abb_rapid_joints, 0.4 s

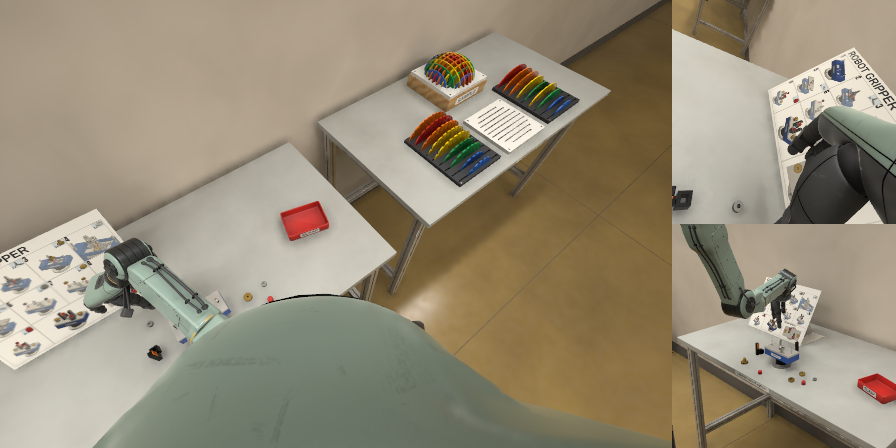R joints -45 21 77 25 -71 -45, 440 498 156, 1 0 -100, 5 100 0, 74, tips 20 -6 149, 19 122 149, 8 53 89, -13 49 80. Torso joints 842. Base. Camera 98 -9 988, 53 -8 -85, -15 -99 0
MoveAbsJ [-45.1,21.4,77.2,25.1,-70.9,-44.5], vmax, fine, tool0;
g_MoveTo 74.3;
Set_thumb [19.9,-5.9,148.7];
Set_index [19.5,122.2,149.2];
Set_middle [8.3,52.8,89.1];
Set_ring [-13.2,48.6,79.7];
Set_torso [842.1];
Set_base [0.0,0.0,0.0];

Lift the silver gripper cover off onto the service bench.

MoveAbsJ [-38.3,18.7,81.6,33.7,-82.7,-62.4], vmax, fine, tool0;
g_MoveTo 50.7;
Set_thumb [19.9,11.8,148.8];
Set_index [19.5,105.4,150.3];
Set_middle [8.3,52.8,89.2];
Set_ring [-13.2,48.8,79.2];
Set_base [0.1,0.0,0.0];
